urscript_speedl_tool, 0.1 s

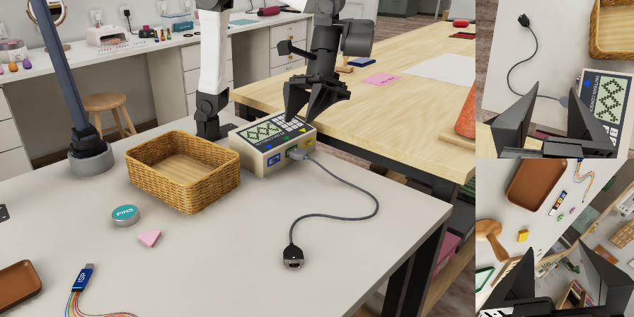R -449 322 352, 60 61 -51, 79 -56 26, 75. L 108 302 695, -21 86 -47, -64 25 73, 52. Camera 448, -2 49 87, 100 4 0

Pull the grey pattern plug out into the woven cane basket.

speedl(in_tool([0.000, 0.000, 0.000, 0.00, 0.00, 0.00]), a=5) # right
rq_move(0) # right
speedl(in_tool([-0.024, 0.017, 0.020, -0.30, -0.01, 0.65]), a=5) # left
rq_move(78) # left
